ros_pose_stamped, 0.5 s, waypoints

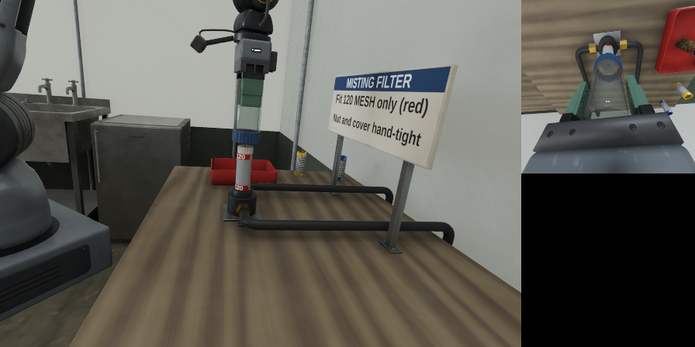R 406 -229 246, 0 1 -100, 74 68 0, 54. Base. Camera -89 -548 264, 84 47 -28, 51 -86 8
pose: {position: {x: 0.4060, y: -0.2288, z: 0.2462}, orientation: {x: -0.402, y: -0.916, z: -0.003, w: 0.003}}
gripper: {position: 0.0537}
base: {forward: 0.0000, left: 0.0000, turn_left: 0.000}

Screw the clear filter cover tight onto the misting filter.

pose: {position: {x: 0.4062, y: -0.2290, z: 0.1617}, orientation: {x: -0.402, y: -0.916, z: -0.003, w: 0.003}}
gripper: {position: 0.0421}
base: {forward: 0.0002, left: 0.0000, turn_left: 0.000}
